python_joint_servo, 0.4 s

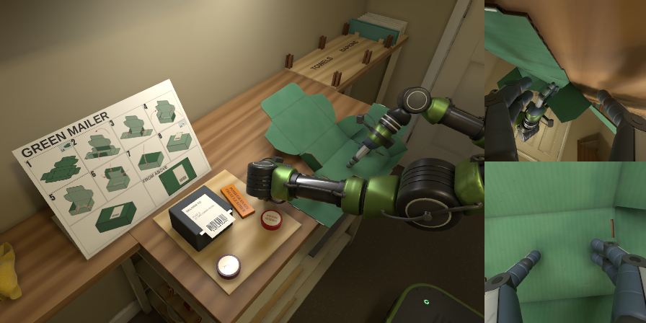R joints -18 8 96 32 -76 99, 567 -23 22, 35 -3 -94, 2 -100 4, 76, tips 0 -47 146, 12 46 147, -12 47 147. L joints 16 38 39 59 -73 165, 645 185 35, -28 -81 -51, 95 -19 -23, 99, tips 0 59 146, 12 -58 147, -12 -57 147. Torso joints 662. Base. Camera 317 808 720, 49 -54 -68, -74 -68 1
right.servo_j([-0.315, 0.143, 1.669, 0.552, -1.326, 1.732])
right.gripper.move(0.076)
right.move_thumb(0.000, -0.047, 0.146)
right.move_index(0.012, 0.046, 0.147)
right.move_middle(-0.012, 0.047, 0.147)
left.servo_j([0.275, 0.658, 0.681, 1.035, -1.266, 2.876])
left.gripper.move(0.099)
left.move_thumb(0.000, 0.059, 0.146)
left.move_index(0.012, -0.058, 0.147)
left.move_middle(-0.012, -0.057, 0.147)
torso.move(0.662)
base.move(0.000, 0.000, 0.000)

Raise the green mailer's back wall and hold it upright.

right.servo_j([-0.316, 0.144, 1.633, 0.553, -1.301, 1.717])
right.gripper.move(0.080)
right.move_thumb(0.000, -0.053, 0.146)
right.move_index(0.012, 0.047, 0.147)
right.move_middle(-0.012, 0.041, 0.148)
left.servo_j([0.184, 0.505, 0.931, 1.072, -1.186, 2.894])
left.move_thumb(0.000, 0.058, 0.145)
left.move_index(0.012, -0.058, 0.146)
left.move_middle(-0.012, -0.058, 0.146)
torso.move(0.661)
